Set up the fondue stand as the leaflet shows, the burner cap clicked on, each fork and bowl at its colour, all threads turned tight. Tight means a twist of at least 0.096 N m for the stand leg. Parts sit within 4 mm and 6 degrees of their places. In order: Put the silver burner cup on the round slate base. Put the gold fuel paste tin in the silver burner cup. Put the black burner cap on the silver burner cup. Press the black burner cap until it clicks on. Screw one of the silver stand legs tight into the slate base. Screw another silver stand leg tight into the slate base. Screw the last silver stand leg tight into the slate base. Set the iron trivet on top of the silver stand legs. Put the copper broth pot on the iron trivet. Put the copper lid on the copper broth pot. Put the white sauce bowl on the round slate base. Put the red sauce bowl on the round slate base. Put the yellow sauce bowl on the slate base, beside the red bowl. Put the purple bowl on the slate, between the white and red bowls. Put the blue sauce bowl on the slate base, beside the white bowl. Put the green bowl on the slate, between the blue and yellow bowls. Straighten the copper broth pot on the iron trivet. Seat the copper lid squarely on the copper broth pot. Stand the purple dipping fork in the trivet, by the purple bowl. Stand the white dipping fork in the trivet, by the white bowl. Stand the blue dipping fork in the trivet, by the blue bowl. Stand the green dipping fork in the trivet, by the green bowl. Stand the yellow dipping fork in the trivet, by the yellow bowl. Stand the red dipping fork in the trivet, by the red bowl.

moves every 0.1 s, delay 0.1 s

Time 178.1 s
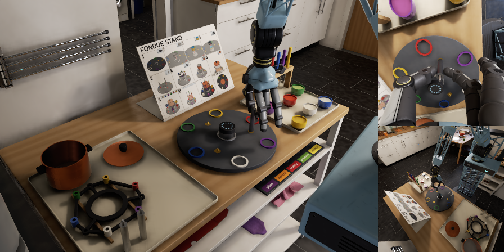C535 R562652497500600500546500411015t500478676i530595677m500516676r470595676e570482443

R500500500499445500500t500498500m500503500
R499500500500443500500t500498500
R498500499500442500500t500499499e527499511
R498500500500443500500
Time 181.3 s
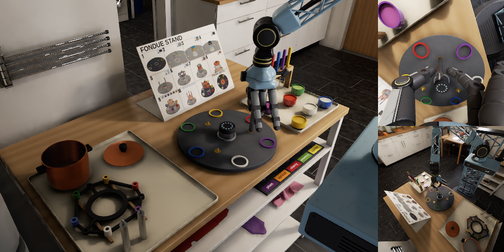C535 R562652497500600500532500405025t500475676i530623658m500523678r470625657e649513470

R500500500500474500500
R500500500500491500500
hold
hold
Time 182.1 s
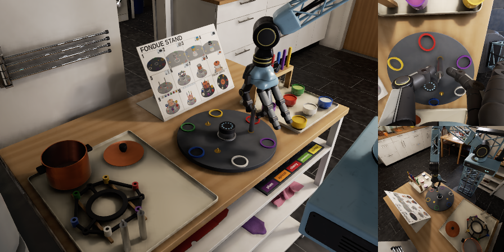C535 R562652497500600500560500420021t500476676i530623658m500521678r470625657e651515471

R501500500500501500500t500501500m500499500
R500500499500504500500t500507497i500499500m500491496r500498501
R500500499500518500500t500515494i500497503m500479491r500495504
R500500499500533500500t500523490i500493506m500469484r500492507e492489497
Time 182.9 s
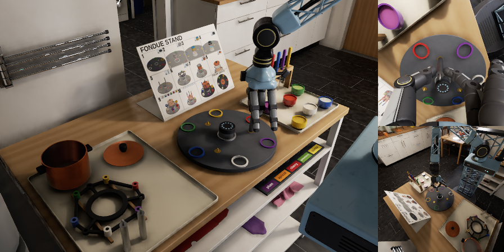C535 R561652497500600500497500400011t500480675i530613667m500514676r470614666e645508469

R501500498500543500500t500523490i500494504r500492505e484485495
R500500498500544500500i500494504m500471485r500492505
R500499498499544500500t500522490i500495503r500492505
R501499498499544500500r500492504e483486494
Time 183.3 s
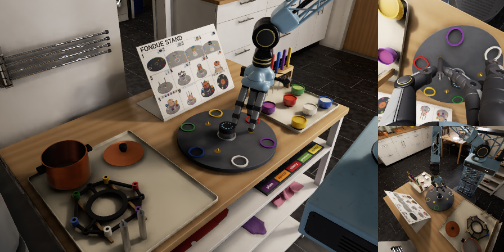C535 R561652497500600501437500422011t500480675i530606671m500514676r470605671e637501466

R501500498499544500500
R501500498499545500500t500522491i500498501m500472486
R500500497499546499500i500497501r500496501e478486493
R500500497499546499500
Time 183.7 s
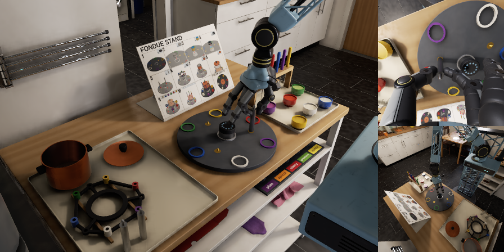C535 R561652497500600500402500479011t500480675i530603673m500515677r470598675e628495464

R500500498499547500500t500521491i500497501m500471485
R500500498499548500500t500520491i500496502m500471486
R500500498499549500500i500495502m500471486e476488492
R500500498499550500500t500519492m500472486
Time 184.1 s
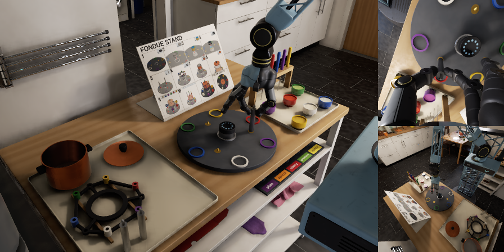C535 R561652497500600500413500549011t500481675i530599675m500515677r470594676e618490460

R500500498499551499500i500496501e474489491
R500500498499551499500
R500500499500552500500
R500500499500554500500e473492490
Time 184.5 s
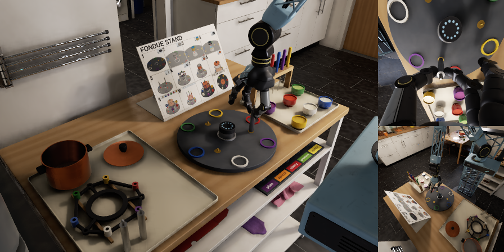C535 R561652497500600500472500596012t500481675i530594676m500516677r470594676e606485456

R501500499499555499500
R501500499499555500500
R501500499500555500500e474495491
R502500499500556499500
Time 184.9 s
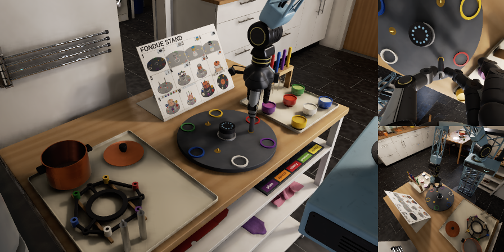C535 R561652498499600500552500585012t500481675i530594676m500516677r470594676e595482452

R502500499499557500500
R502500499499557500500
R503500499500557500500e475499490
R503500499500557499500
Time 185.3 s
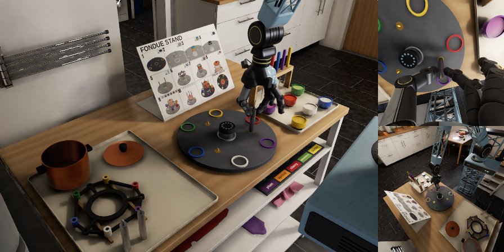C535 R561652498499600500599501516012t500480676i530594676m500515677r470594676e584481448

R503500499500557499500
R503500499500557500500m500474487e476501491
R503500499500557500500
R503500499500556499500
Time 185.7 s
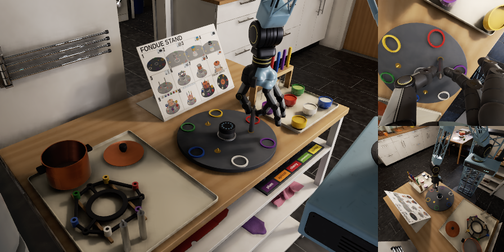C535 R561652497499600500576501435012t500480676i530594676m500514676r470594676e573481444

R503500499500538499500e483502493
R503500499500515500500
R504500500500503500500
hold
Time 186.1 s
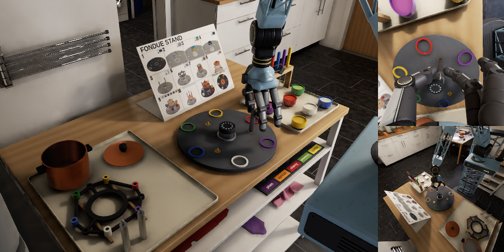C535 R561652497499600500540500408012t500480676i530594676m500514676r470594676e569482442

Rt500516493m500478490
Rt500507498m500490497
Rt500499500m500500501e496501498
Rm500501500
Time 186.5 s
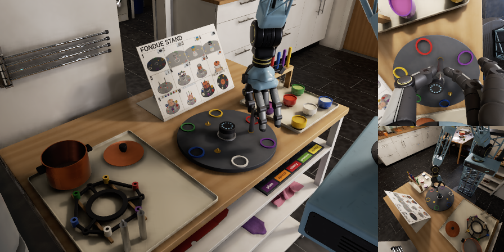C535 R561652497500600500540500408012t500479676i530594676m500515677r470594676e568482442

R501500499500497500500t500499500e494501498
R501500499500480500500m500501499e503500502
R500501500500458500500t500499500i500502499m500503500r500502499
R500500500500446500500t500497499m500505500
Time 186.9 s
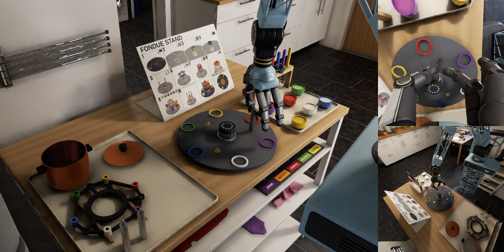C535 R562652497500600500558500419016t500477676i530594676m500516676r470594676e570482443

R499500500500443500500t500497499
R498500500500443500500e527499511
R498500501500443500500t500499499
R499499501500443500500t500501500i500510495m500501501r500510495
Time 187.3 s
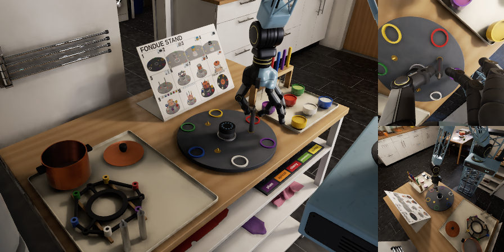C535 R561652497500600500600500492023t500474676i530596675m500520677r470596675e581481447

R498499500500443500500t500501500i500519490m500502501r500515492e528501511
R498500499500444500500i500518490m500502501r500521488
R500500500500444501500i500518488m500502501
R499500499499444501500i500512491r500512491
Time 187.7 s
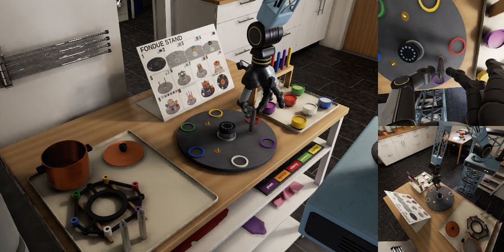C535 R561652497500600501570499571024t500474675i530613666m500522678r470614666e592482451

R499499499500444500500i500509493r500508493
R499500499500445500500i500505496m500501500e528506510
R499500498500446500500
R500500499500447501500
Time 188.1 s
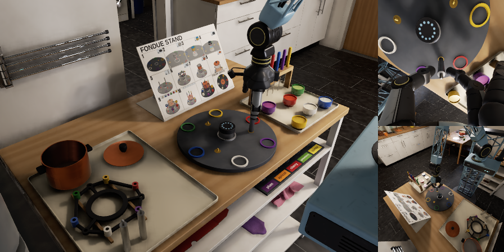C535 R561652497500600500492500600026t500474675i530624657m500523678r470623658e604484455

R500500499500448501500r500501499
R500500499500449500500e528511511
R501500499500451500500
R501500500500452500500
